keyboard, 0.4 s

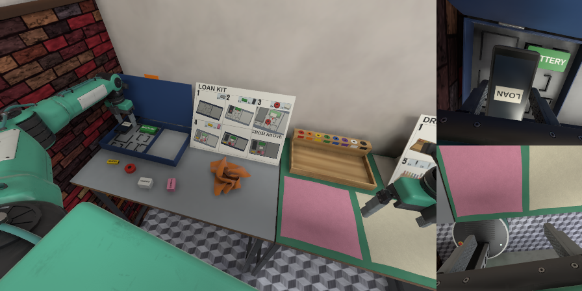R 411 425 174, 0 100 1, 98 0 -19, 110. L -441 570 693, 0 100 -1, 96 -1 -28, 65. Base. Head 24 46. Camera 658, 0 73 69, 100 0 0

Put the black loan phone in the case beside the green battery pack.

L> a23 f48 w14 x10
